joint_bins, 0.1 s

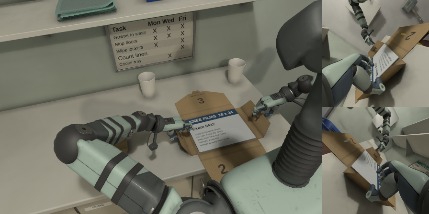R joints 156 46 -32 116 -40 -43 -99, 373 -283 57, 11 35 -93, 24 90 36, 23, tips 11 17 88, 13 68 91, 5 36 62, -8 34 56. L joints 121 37 36 109 -10 -33 -96, 431 42 55, -2 -37 -93, 10 92 -37, 23, tips 11 -17 88, 13 -68 92, 5 -37 62, -8 -34 55. Torso joints 711. Base. Camera -82 313 737, 69 -26 -67, -41 -91 -7

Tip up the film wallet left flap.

130 127 126 131 127 128 128 74 129 127 129 128 128 128 128 128 128 128 128 128 130 128 128 131 128 130 129 76 129 130 128 128 128 128 128 128 128 128 128 128 128 128 128 128
